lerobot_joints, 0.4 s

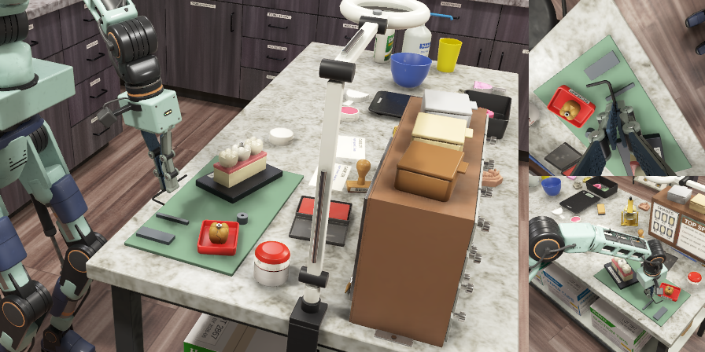R joints 21 40 -5 81 15 54 -106, 605 -201 99, 17 10 -98, -95 28 -13, 3. Torso joints 394. Base. Camera 1164 -1109 701, -33 81 -48, 92 40 5
{"j1.pos": 20.5, "j2.pos": 40.1, "j3.pos": -4.6, "j4.pos": 80.7, "j5.pos": 15.1, "j6.pos": 53.6, "j7.pos": -106.3, "grip.pos": 2, "t1.pos": 394.1, "forward.pos": 0.0, "left.pos": 0.0, "turn_left.pos": 0.0}

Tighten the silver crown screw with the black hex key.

{"j1.pos": 18.1, "j2.pos": 47.3, "j3.pos": -5.4, "j4.pos": 74.8, "j5.pos": 4.1, "j6.pos": 57.0, "j7.pos": -115.7, "grip.pos": 0, "t1.pos": 394.1, "forward.pos": 0.1, "left.pos": 0.0, "turn_left.pos": 0.0}
